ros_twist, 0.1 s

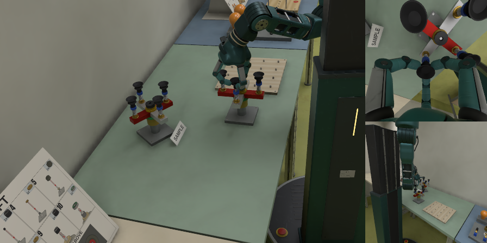R -71 350 166, 0 0 -100, -13 -99 0, 23, tips 0 -21 136, 17 10 136, -16 10 137. Base. Camera -1213 316 877, 79 15 -59, 10 -99 -12

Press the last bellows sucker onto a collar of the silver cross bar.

twist: {linear: {x: 0.001, y: -0.001, z: -0.026}, angular: {x: 0.00, y: 0.00, z: 0.00}}
gripper: {position: 0.008}
thumb: {thumb_x: 0.000, thumb_y: 0.000, thumb_z: 0.000}
index: {index_x: 0.000, index_y: 0.000, index_z: 0.000}
middle: {middle_x: 0.000, middle_y: 0.000, middle_z: 0.000}
cmd_vel: {linear: {x: 0.000, y: 0.000}, angular: {z: 0.00}}
